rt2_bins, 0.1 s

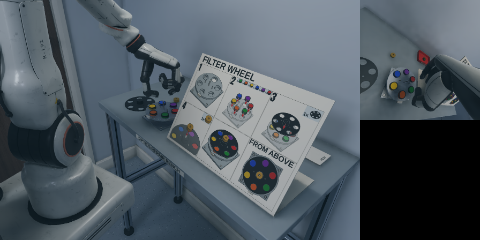R 506 28 967, -13 -17 -98, 79 -61 0, 17, tips 24 39 155, 24 94 157, 9 62 105, -14 57 94, -30 55 85. Base. Camera -191 -490 1408, 71 46 -53, 55 -84 0

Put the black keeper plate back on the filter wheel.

0 128 128 128 128 128 128 204 128 121 135 128 137 135 127 130 140 128 128 128 128 128 128 128 128 128
